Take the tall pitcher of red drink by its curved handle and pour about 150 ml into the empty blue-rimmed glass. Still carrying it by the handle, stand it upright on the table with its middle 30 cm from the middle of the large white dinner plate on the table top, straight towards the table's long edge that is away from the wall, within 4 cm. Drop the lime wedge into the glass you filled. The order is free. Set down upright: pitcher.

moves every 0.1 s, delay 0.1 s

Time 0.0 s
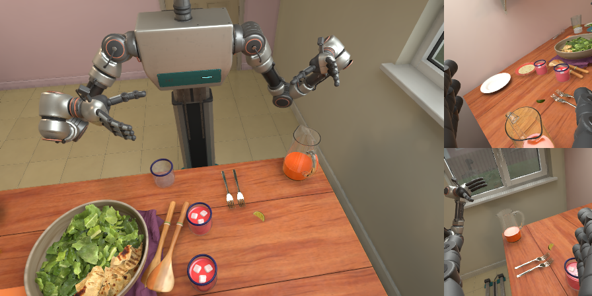C547 R439620399600507495493517402126t500425645i523574647m500574647r477574647e348678447 L584626450453507412421541546126t500576645i523426647m500426647r477426647e580695523

hold
R500498500 L500498500
R500493500e500492500 L500493500e500492500
R500485500e500485501 L500485500e499485500
R500479500e500479500 L500479500e500479500
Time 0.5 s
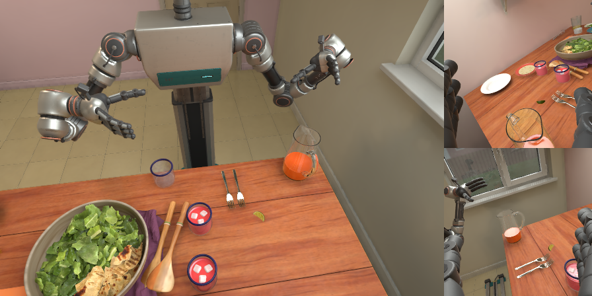C547 R439618398600507495494517402126t500425645i523574647m500574647r477574647e348676447 L584623450453507412421540546126t500576645i523426647m500426647r477426647e581694523

R500475501e500477497 L500475500e504477500
R500475500e499477497 L500475500e504477499
R500479500e500479499 L500479500e501479499
R500481500e500481501 L500481500e499481500
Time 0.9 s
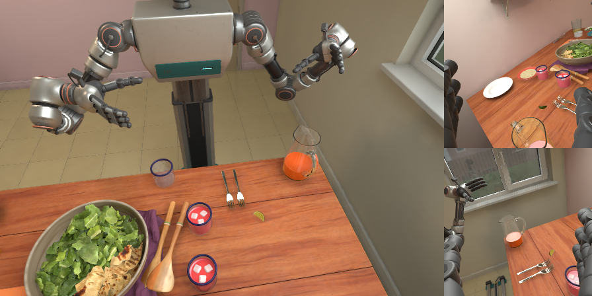C547 R439606399600507495493517402126t500425645i523574647m500574647r477574647e348664446 L584611450453507412421541546126t500576645i523426647m500426647r477426647e582682523

R500480500e500480500 L500480500e500480500
R500480500e500480500 L500480500e499480500
R500480500e500480500 L500480500e499480500
R500480500e500480500 L500480500e500480500
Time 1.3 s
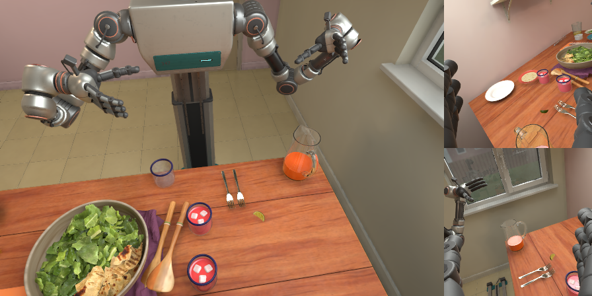C547 R439597399600507495494517402126t500425645i523574647m500574647r477574647e348655446 L584602450453507412421541546126t500576645i523426647m500426647r477426647e582673523

R500480500e500480500 L500481500e500480500
R500484500e501483503 L500484500e496483501
R500491500e501488505 L500491500e493488501
hold
